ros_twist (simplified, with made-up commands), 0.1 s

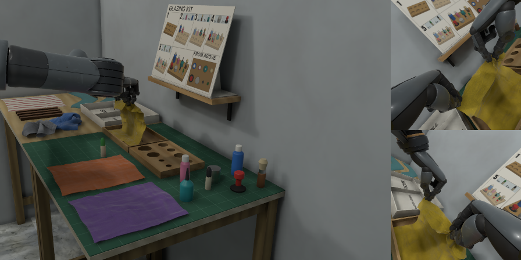R 635 175 174, 30 18 -94, 81 48 35, 0, tips 15 38 123, 24 52 125, 6 50 124, -14 43 57. L 646 321 157, 27 -9 -96, -91 31 -28, 0, tips 16 -45 123, 24 -51 125, 6 -46 123, -14 -43 56. Base. Camera 49 -1109 531, 55 77 -32, 82 -57 5

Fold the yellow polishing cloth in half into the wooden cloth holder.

right_twist: {linear: {x: 0.052, y: -0.005, z: -0.044}, angular: {x: 0.10, y: -0.06, z: -0.03}}
right_gripper: {position: 0.000}
right_thumb: {thumb_x: 0.000, thumb_y: 0.000, thumb_z: 0.000}
right_index: {index_x: 0.000, index_y: 0.000, index_z: 0.000}
right_middle: {middle_x: 0.000, middle_y: 0.000, middle_z: 0.000}
right_ring: {ring_x: 0.000, ring_y: 0.000, ring_z: 0.000}
left_twist: {linear: {x: 0.050, y: -0.015, z: -0.047}, angular: {x: -0.06, y: -0.10, z: 0.01}}
left_gripper: {position: 0.000}
left_thumb: {thumb_x: 0.000, thumb_y: 0.000, thumb_z: 0.000}
left_index: {index_x: 0.000, index_y: 0.000, index_z: 0.000}
left_middle: {middle_x: 0.000, middle_y: 0.000, middle_z: 0.000}
left_ring: {ring_x: 0.000, ring_y: 0.000, ring_z: 0.000}
cmd_vel: {linear: {x: 0.000, y: 0.000}, angular: {z: 0.00}}
